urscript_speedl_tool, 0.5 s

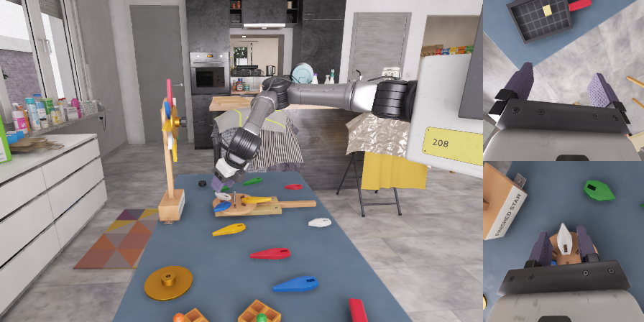R -65 330 817, -42 84 34, 63 0 77, 44. L 308 110 203, -24 95 20, 60 -2 80, 94. Base. Camera 1159, 0 30 95, 100 1 0

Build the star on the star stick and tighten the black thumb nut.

speedl(in_tool([-0.136, 0.032, -0.124, 0.25, -0.35, -0.49]), a=5) # right
rq_move(136) # right
speedl(in_tool([0.000, 0.000, 0.000, 0.00, 0.00, 0.00]), a=5) # left
rq_move(0) # left
set_base([0.000, 0.000, 0.000])
